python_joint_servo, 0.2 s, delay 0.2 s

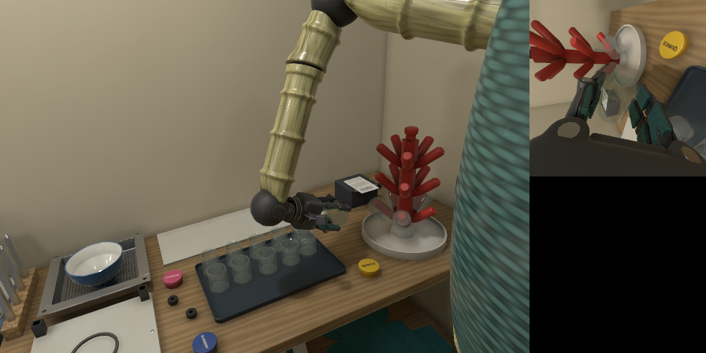R joints 105 5 28 107 102 92 -73, 569 -222 169, -15 -88 -44, 27 39 -88, 51. Torso joints 819. Camera 72 430 673, 70 -58 -42, -67 -74 -9
arm.servo_j([1.839, 0.086, 0.495, 1.871, 1.780, 1.599, -1.266])
arm.gripper.move(0.051)
torso.move(0.819)

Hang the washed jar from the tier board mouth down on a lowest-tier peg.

arm.servo_j([1.815, 0.050, 0.414, 2.071, 1.715, 1.641, -1.289])
arm.gripper.move(0.041)
